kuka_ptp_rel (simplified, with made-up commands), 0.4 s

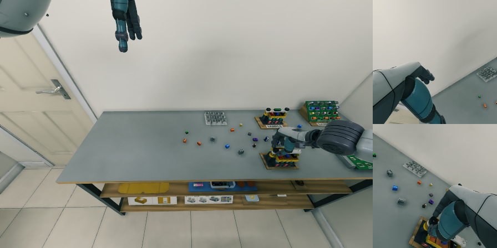R joints 58 91 -59 126 48 -45 53, 554 -445 116, 0 1 -100, 100 1 0, 12, tips 23 36 154, 23 81 155, 9 55 87. L joints 110 42 -50 113 69 -111 57, 655 159 553, 0 0 -100, -100 0 0, 119, tips 21 14 152, 30 -130 154, 6 -130 154. Torso joints 498. Base. Camera 186 -2 649, 72 -1 -70, -2 -100 0

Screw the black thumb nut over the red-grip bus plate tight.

R: PTP_REL {A1 -0.02, A2 0.03, A3 -0.02, A4 -0.04, A5 0.03, A6 0.08, A7 -0.03}
R: GRIP(6.3)
R: SET_thumb({thumb_x -21.7, thumb_y 8.9, thumb_z 0.3})
R: SET_index({index_x 18.2, index_y -8.6, index_z 0.0})
L: PTP_REL {A1 0.03, A2 -0.06, A3 -0.03, A4 -0.01, A5 -0.02, A6 -0.03, A7 0.03}
